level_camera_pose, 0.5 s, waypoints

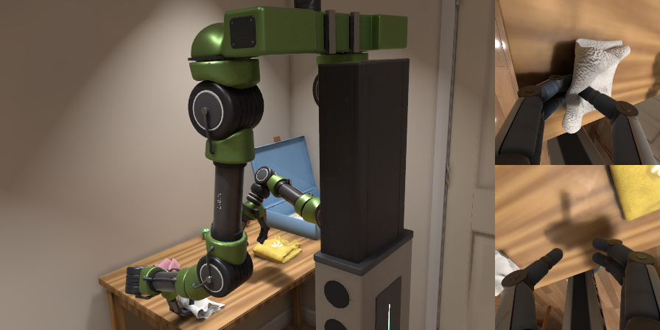R -12 649 1484, 0 100 0, 89 0 45, 40, tips 0 -29 145, 12 28 146, -12 28 147. L -222 755 1234, 32 89 34, 61 -46 64, 0, tips 0 7 141, 12 -8 144, -12 -8 144. Base. Camera 782, -1 24 97, 100 5 0
R497662621500600500589500545040t500500500i500500500m500500500 L444689558532589534561454564000t500500500i500500500m500500500 B500500500

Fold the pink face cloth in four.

Rt500501500m500501500 L441689555516597517567476571037t500521504i500482502m500482502
